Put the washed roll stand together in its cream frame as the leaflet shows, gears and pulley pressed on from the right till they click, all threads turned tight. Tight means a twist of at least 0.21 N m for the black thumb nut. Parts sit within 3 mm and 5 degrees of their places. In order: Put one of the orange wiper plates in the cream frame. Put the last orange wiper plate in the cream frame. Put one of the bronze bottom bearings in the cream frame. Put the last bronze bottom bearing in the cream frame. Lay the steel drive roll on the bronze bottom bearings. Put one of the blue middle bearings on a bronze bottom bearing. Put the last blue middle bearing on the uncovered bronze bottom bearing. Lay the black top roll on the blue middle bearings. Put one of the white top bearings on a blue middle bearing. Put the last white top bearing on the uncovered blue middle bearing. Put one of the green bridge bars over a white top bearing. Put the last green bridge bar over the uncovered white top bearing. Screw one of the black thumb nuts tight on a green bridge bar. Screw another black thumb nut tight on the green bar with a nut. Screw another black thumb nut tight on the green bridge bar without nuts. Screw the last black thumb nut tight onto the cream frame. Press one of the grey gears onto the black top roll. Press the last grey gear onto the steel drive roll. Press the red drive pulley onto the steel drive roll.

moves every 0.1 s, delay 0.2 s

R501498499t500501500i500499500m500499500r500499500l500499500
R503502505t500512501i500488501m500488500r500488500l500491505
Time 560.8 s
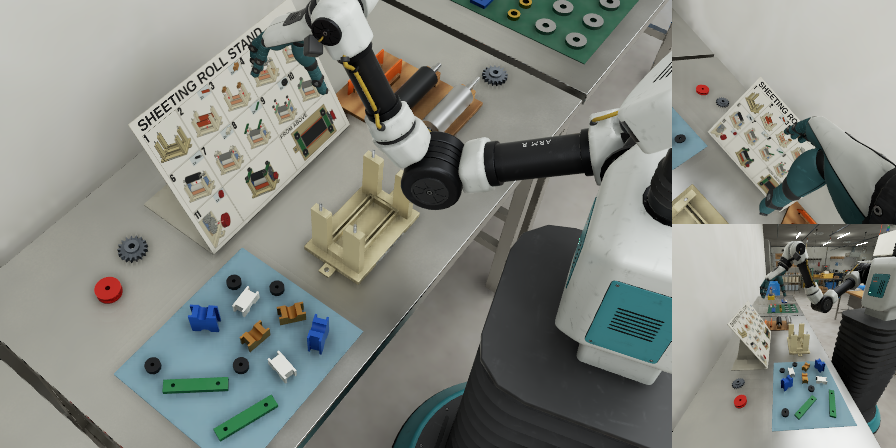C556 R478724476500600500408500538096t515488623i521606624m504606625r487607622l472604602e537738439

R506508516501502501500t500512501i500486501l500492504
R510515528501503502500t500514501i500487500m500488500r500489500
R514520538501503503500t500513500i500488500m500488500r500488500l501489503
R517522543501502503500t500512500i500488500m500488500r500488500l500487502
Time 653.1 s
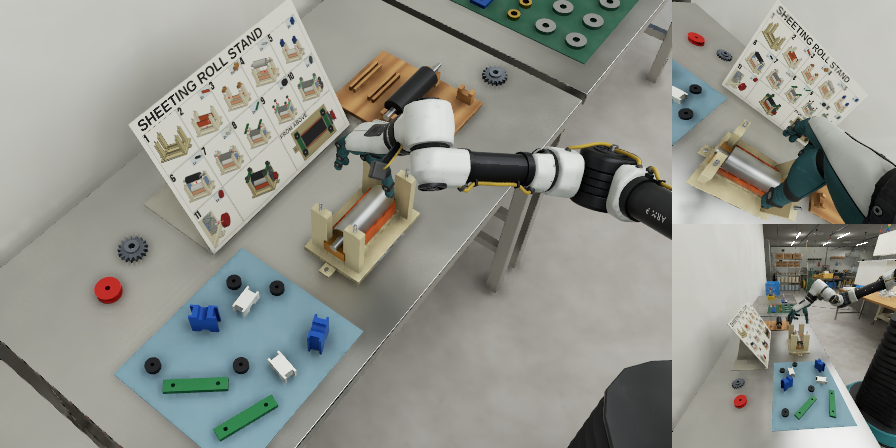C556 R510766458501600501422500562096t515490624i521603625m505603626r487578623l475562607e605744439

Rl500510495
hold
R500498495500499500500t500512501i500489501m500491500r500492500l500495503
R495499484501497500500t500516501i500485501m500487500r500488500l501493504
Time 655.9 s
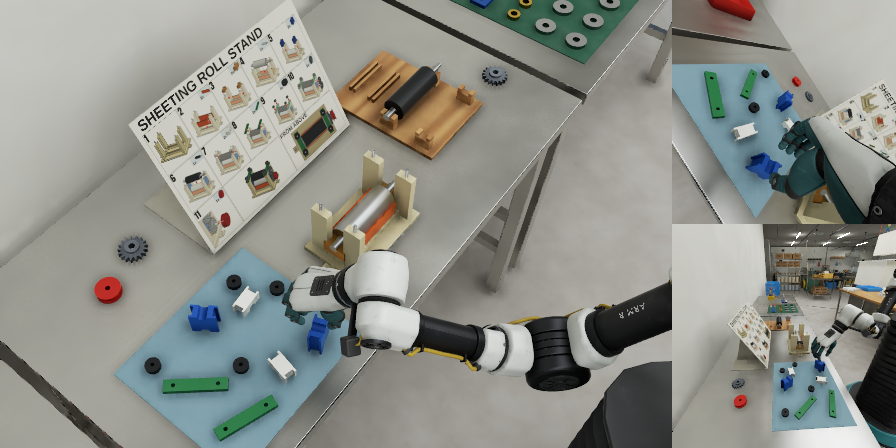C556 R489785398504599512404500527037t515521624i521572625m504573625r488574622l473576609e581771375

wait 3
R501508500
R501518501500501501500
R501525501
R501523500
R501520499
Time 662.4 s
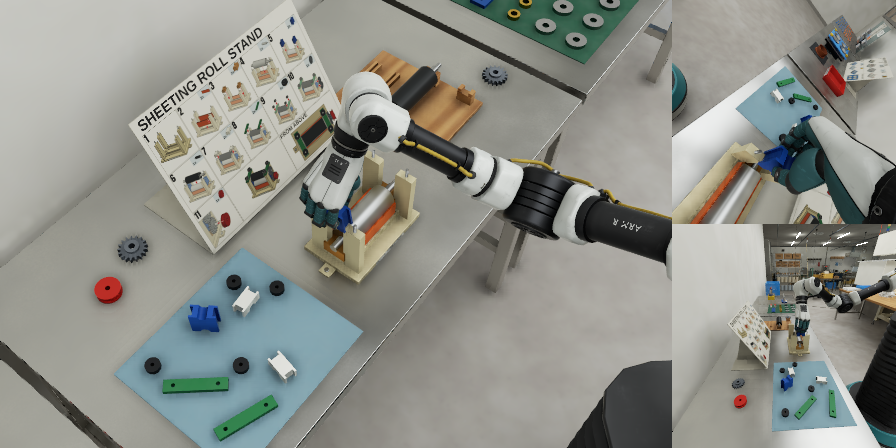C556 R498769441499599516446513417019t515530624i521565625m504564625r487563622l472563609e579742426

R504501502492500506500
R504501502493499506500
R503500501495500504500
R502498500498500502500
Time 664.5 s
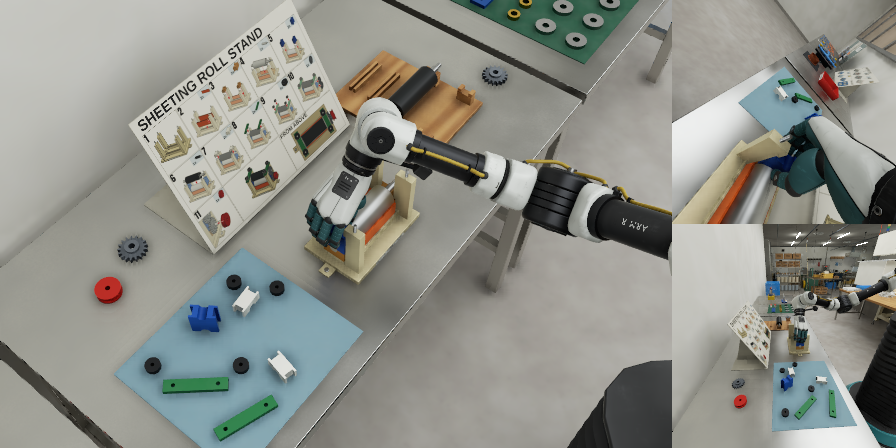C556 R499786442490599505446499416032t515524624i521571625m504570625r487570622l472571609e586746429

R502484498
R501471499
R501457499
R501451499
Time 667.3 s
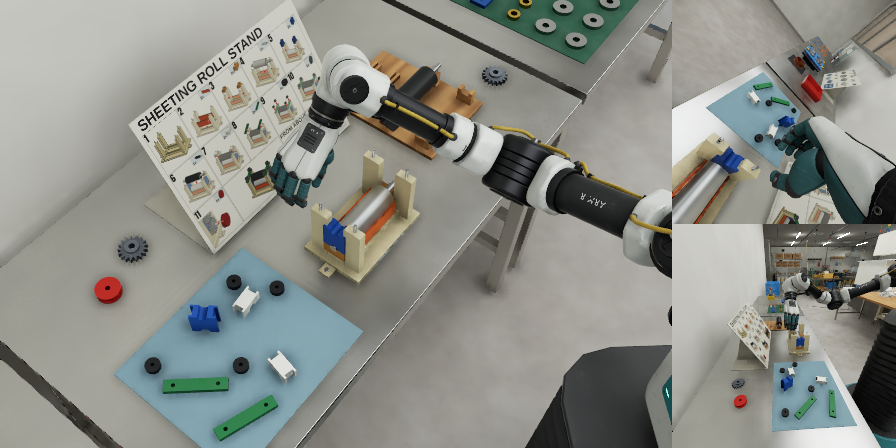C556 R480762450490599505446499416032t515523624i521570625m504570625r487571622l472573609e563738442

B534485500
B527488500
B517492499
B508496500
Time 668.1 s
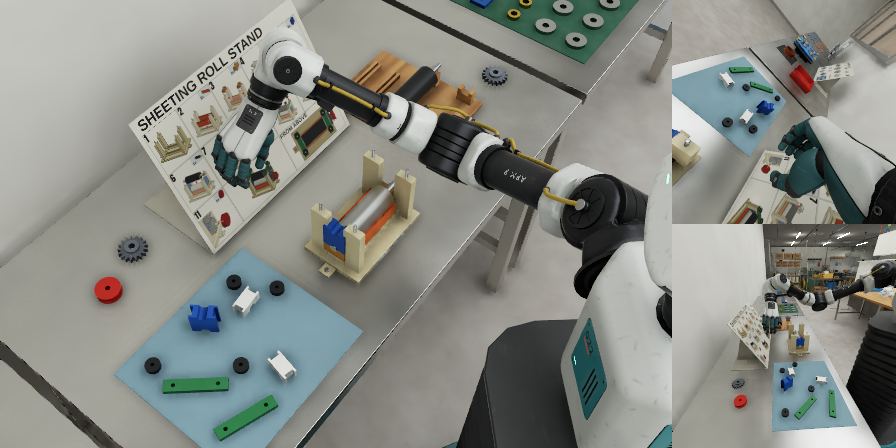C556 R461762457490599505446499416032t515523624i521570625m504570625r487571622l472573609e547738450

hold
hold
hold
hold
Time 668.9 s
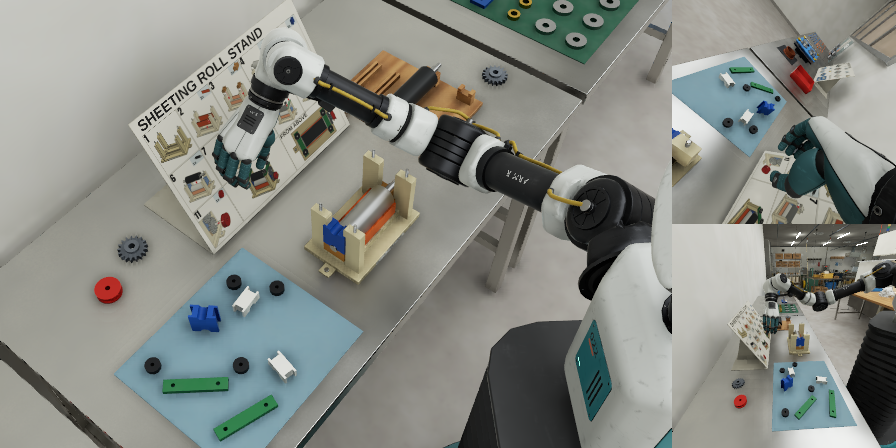C556 R460763454490599504448499414034t515522624i521571625m504572625r487572622l472574609e543740446

R480517447501485501500
R480517447501484500500
R480516447501484500500
R480516447500484500500
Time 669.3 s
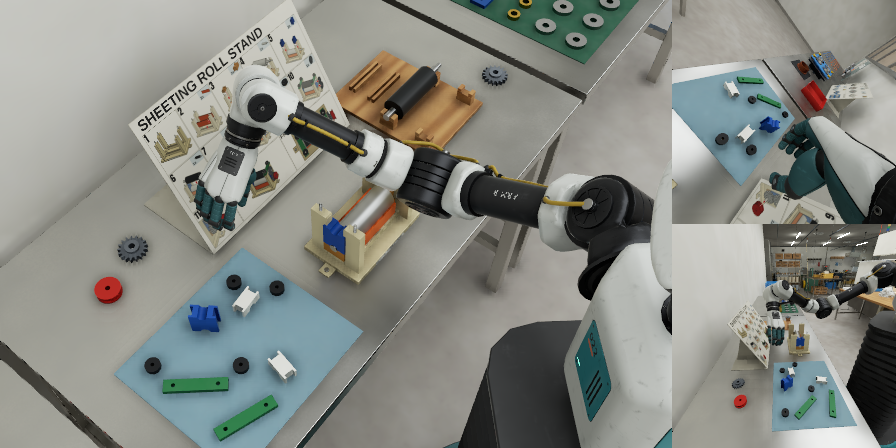C556 R452770435489599503466499406037t515521624i521573625m504573625r487573622l472576609e532746430

R481516449500485501500
R482516454501487501500
R488518467501491501500
R494519480500494500500
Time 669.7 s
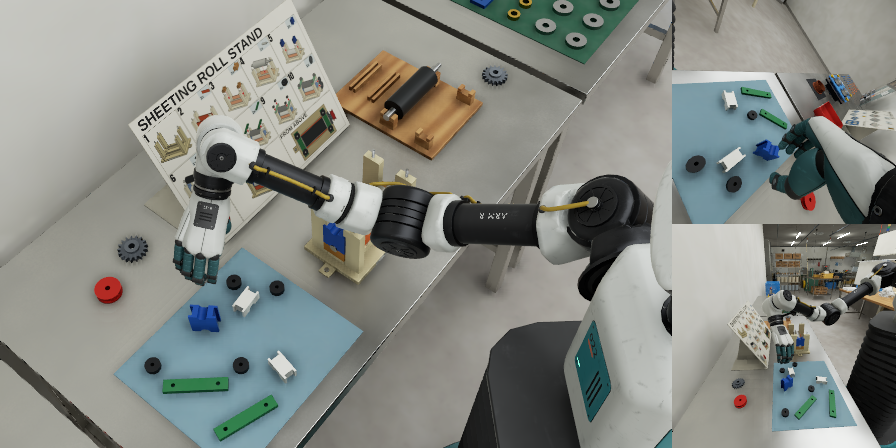C556 R444778414488599501487500401037t515521624i521573625m504573625r487573622l472576609e522746414

R499513493
hold
R501499500
hold
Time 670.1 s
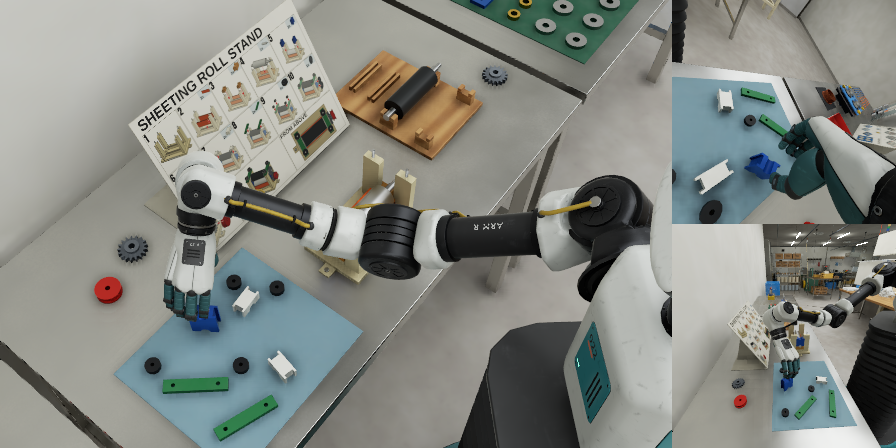C556 R441785407488599500495500400037t515521624i521573625m504573625r487573622l472576609e520745409

hold
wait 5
R501497500
hold
hold
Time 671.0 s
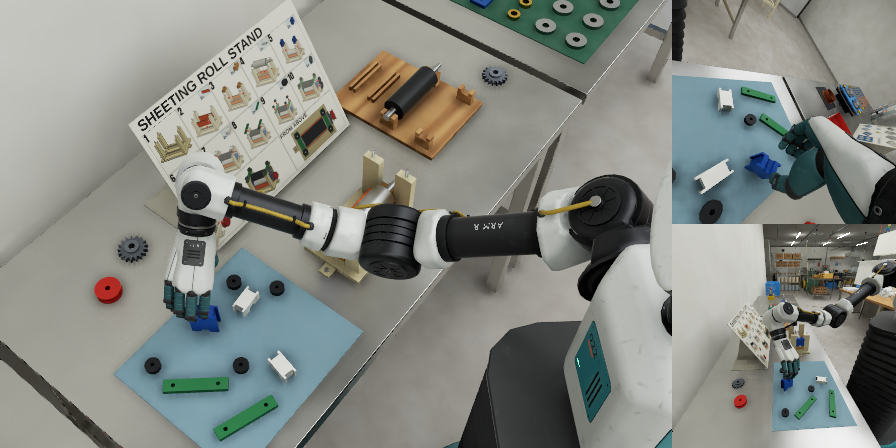C556 R441785408488599500495500400037t515521624i521573625m504573625r487573622l472576609e520745409

hold
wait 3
R502509497
R502519496501500501500
R502527497
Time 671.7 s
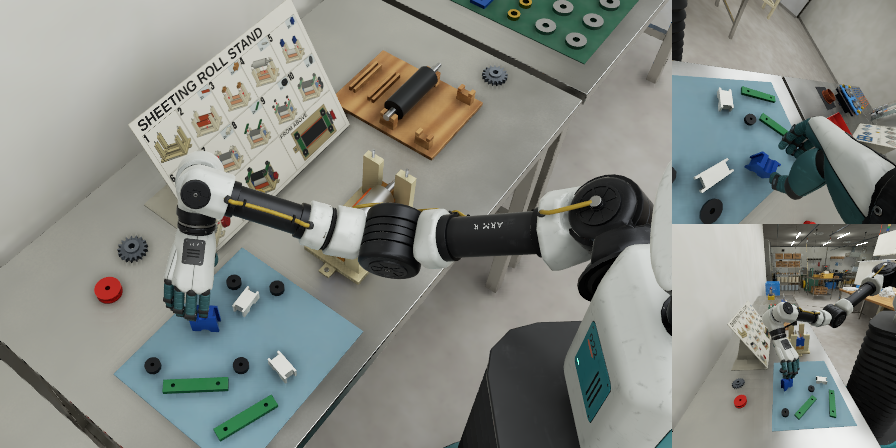C556 R441785408488599500494500400037t515521624i521573625m504573625r487573622l472576609e520745409

R501525499
R502521499
R502515498500499500500
R502507498
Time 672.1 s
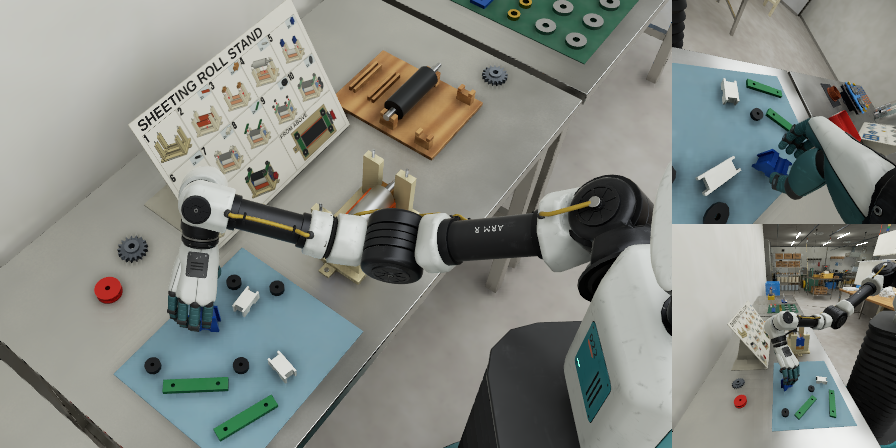C556 R441795407488599501495500400037t515521624i521573625m504573625r487573622l472576609e520747408

R501501499
hold
Rt500505500i500495500m500495500r500494500l500495500
hold
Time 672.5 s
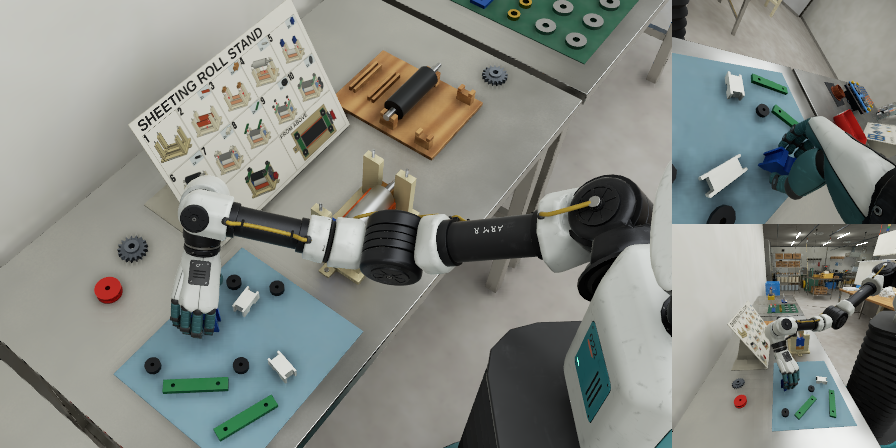C556 R441799407488599501495500400037t515521624i521573625m504573625r487573622l472576609e520746407

Rt500505500i500495500m500495500r500494500l500495500
Rt500504500i500495500m500495500r500494500l500495500
Rt500504500i500495500m500495500r500494500l500495500
Rt500504500i500495500m500495500r500494500l500495500
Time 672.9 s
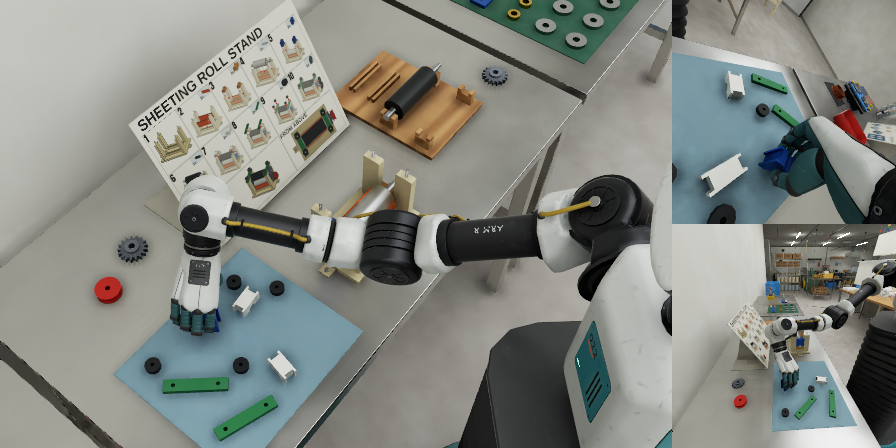C556 R441799407488599501495500400025t515527624i521566625m504567625r487566622l472569609e520746407

Rt500499500i500499500m500495500r500500499l501494500
Rt500505499i500497499m500499499r500498499l501494500
Rt501516496i500493498m500498499r501497499
Rt502525492i500488496m500495498l500498500
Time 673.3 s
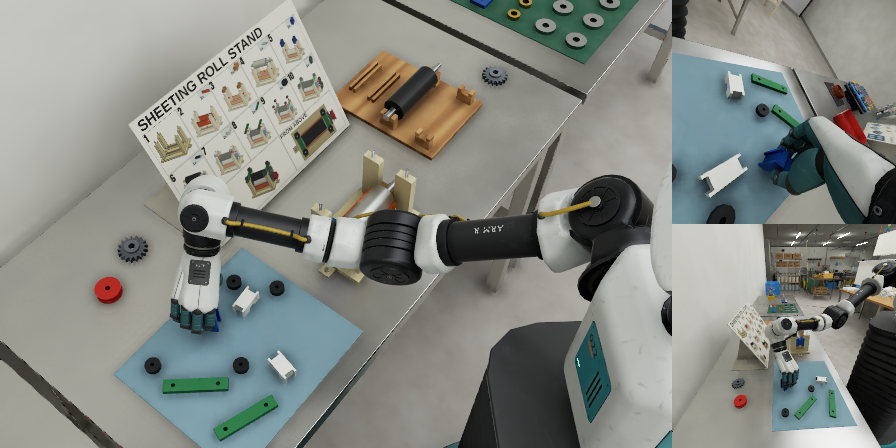C556 R441799407488599501495500400022t515526625i521564626m504563626r487563622l473562609e520746407

Rt502527490i499487495m500494497r501496499
Rt502526491i499485495m500492497l500499500
Rr500495498
Rm501492497
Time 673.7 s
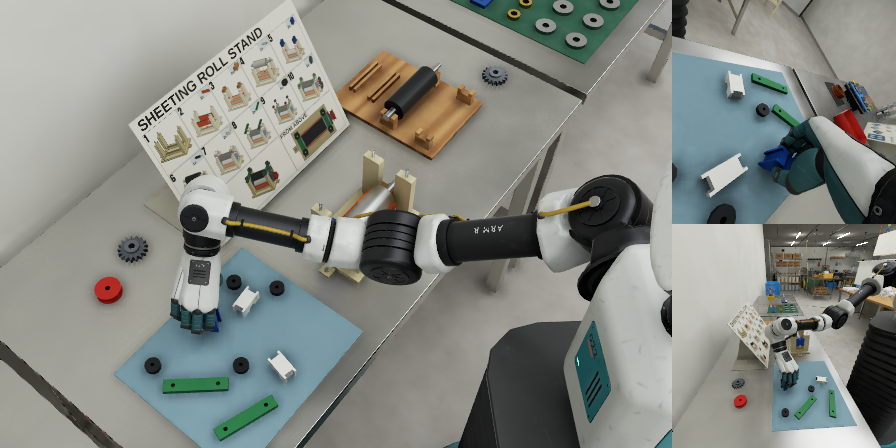C556 R441799407488599501495500400019t516530624i521564625m504563625r488562622l473560609e520746407

hold
R501496499
R501487499
R501478499
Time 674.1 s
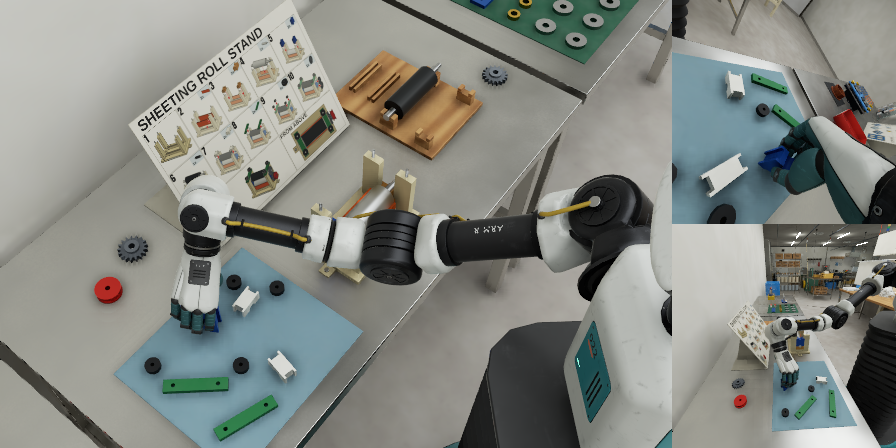C556 R441799407488599501495500400019t516529624i521564625m504563625r487561621l473559609e520746407

R502473499
R502472498
R502467498
R501461499
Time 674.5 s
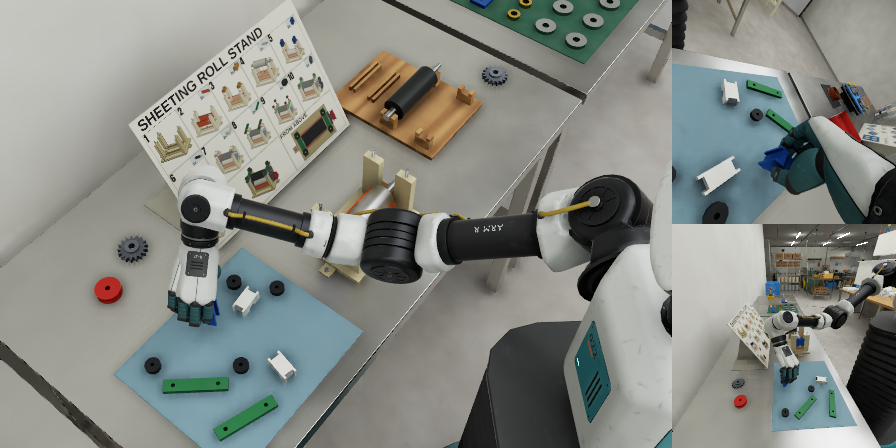C556 R441790407487599501495500400019t516529624i521564625m504563625r487561621l473559609e520746408

R501462500t500525491r500497499
R501469499
R501482499
R501492499
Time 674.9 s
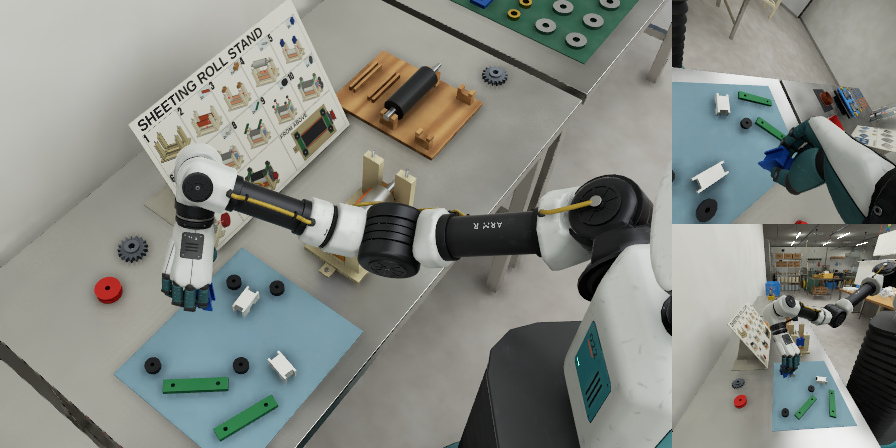C556 R441776407487599501495501400019t516529624i521564625m504563625r487561621l473559609e519744410

hold
hold
B496499496
B484497486
B469496473
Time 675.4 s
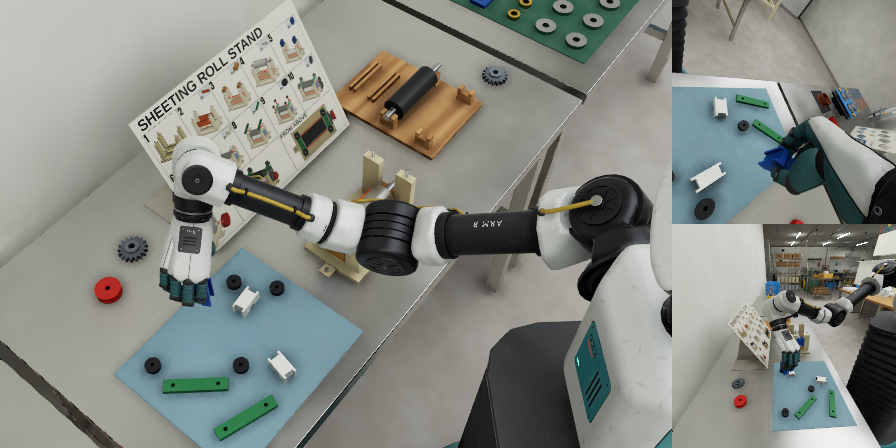C556 R441775407488599501495500400019t516529624i521564625m504563625r487561621l473559609e520743410

Rt499525491r501497499 B456494463
B451493458
B452493458
B461495466
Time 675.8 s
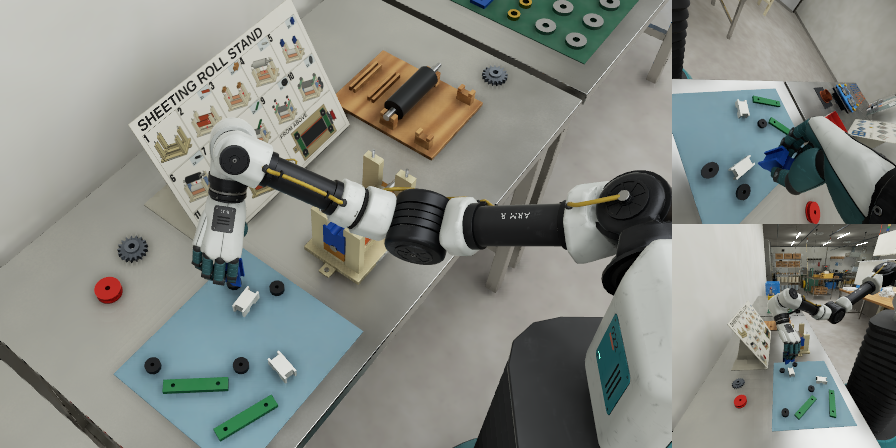C556 R462775423488599502487501401019t516529624i521564625m504563625r487561621l473559609e545744421

B476497479
hold
hold
hold
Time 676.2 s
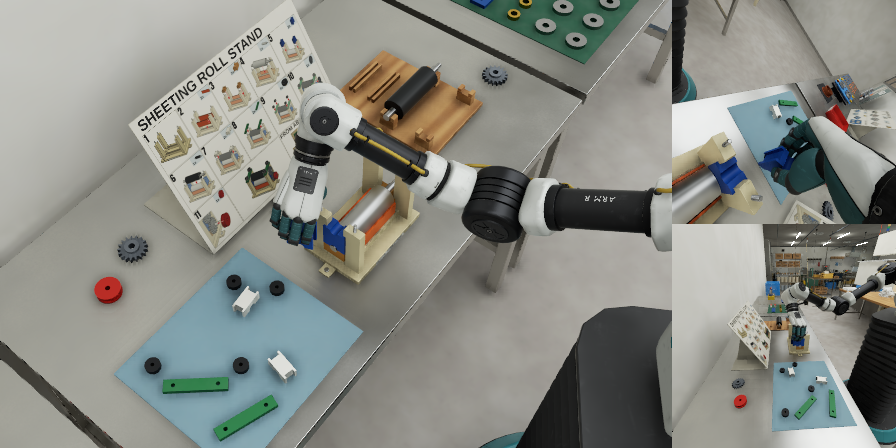C556 R485774436487599503478500402019t516529624i521564625m504563625r488562621l473559609e560743425

hold
hold
hold
hold
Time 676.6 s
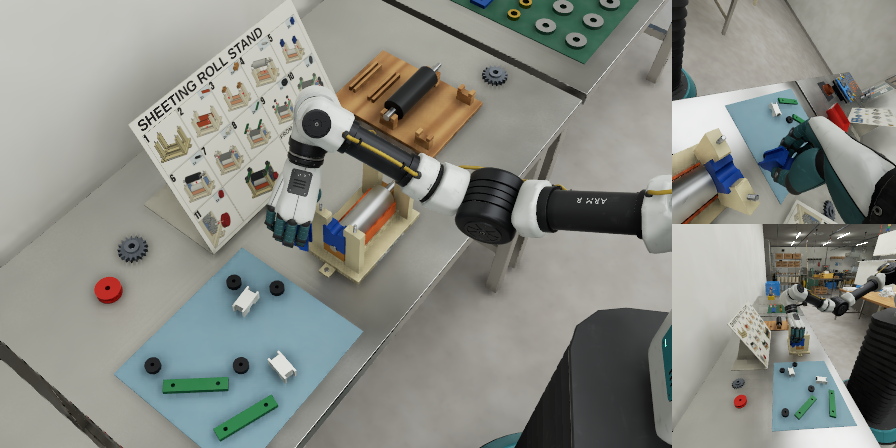C556 R482775436488599503478500402019t515529624i521564625m504563625r488562621l473559609e560743425

hold
hold
hold
hold
